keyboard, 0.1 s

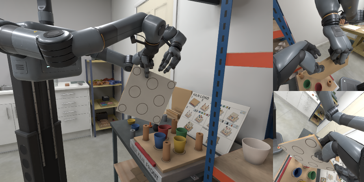R 45 82 744, 6 100 0, -20 1 98, 4, tips 17 36 123, 24 57 124, 6 58 124, -14 43 56. L 125 55 766, -54 83 -12, -16 4 99, 36, tips 17 -21 123, 26 -73 124, 6 -73 125, -13 -40 66. Base. Camera 498, 0 21 98, 100 0 0

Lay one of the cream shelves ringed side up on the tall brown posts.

R> x4 L> d1 r4 w5
